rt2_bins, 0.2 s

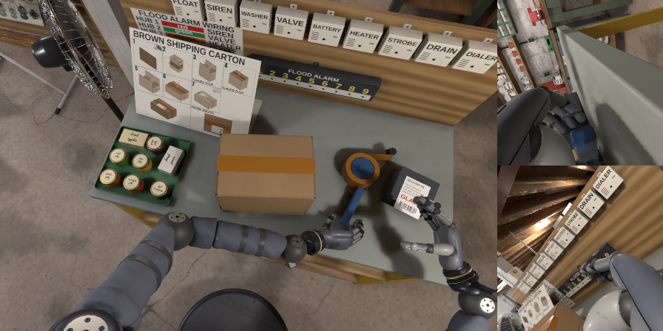R 568 -255 242, 2 100 5, 99 -3 13, 96, tips 15 -13 123, 21 105 124, 4 106 125, -12 107 121, -28 104 102. L 562 -141 31, 88 -7 -47, 7 100 0, 50, tips 15 -15 124, 21 -79 125, 4 -79 125, -13 -80 121, -27 -82 110. Base. Camera 261 30 992, 34 17 -93, 43 -90 -1

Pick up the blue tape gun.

0 128 128 128 128 128 128 0 128 128 128 128 128 128 128 128 128 128 128 128 128 128 128 128 128 144 128 128 128 122 128 128 128 128 128 128 128 128 128 128 128 128 128 128 128 128 128 128
